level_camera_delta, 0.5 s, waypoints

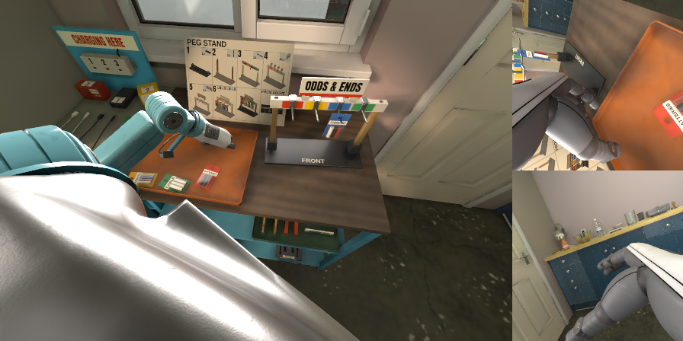R 500 502 -233, 45 34 83, 89 -25 -38, 96, tips 15 -12 123, 21 106 124, 4 106 125. L -119 474 426, -14 85 51, -98 -19 5, 42, tips 15 -8 124, 15 -86 125, 6 -44 74. Base. Head 38 55. Camera 603, 0 82 57, 100 0 0

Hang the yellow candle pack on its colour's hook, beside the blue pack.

R500500500 L315546464504505483501t500500500i500500500m500500499 B500500500 E499500
